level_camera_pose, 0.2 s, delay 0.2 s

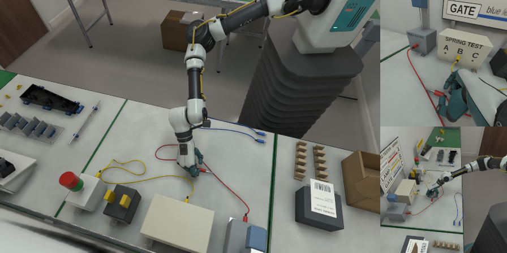R 39 763 313, 46 88 -12, -26 1 -97, 9, tips 18 30 106, 18 64 108, 7 44 74, -10 41 66, -21 39 60. Base. Camera 1587, 0 83 56, 100 0 0
R510691328546588488474501403009t500500500i500500500m500500500r500500500l500500500 B500500500

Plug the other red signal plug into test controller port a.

R512696327544589488473500404009i500501500l501500499
